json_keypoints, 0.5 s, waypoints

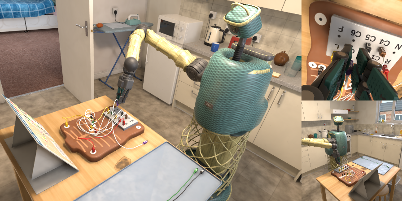R 574 -382 147, 28 3 -96, -11 99 0, 11. Base. Camera 1241 535 846, -61 -60 -51, -75 65 12
{"arm": {"points": [540.9, -385.9, 262.6, 575.9, -397.9, 147.4, 572.6, -366.9, 147.4]}, "base": [0.0, 0.0, 0.000]}

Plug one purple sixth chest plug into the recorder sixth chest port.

{"arm": {"points": [537.0, -386.9, 250.1, 571.8, -396.1, 134.9, 569.1, -370.1, 135.0]}, "base": [-0.1, 0.0, 0.000]}
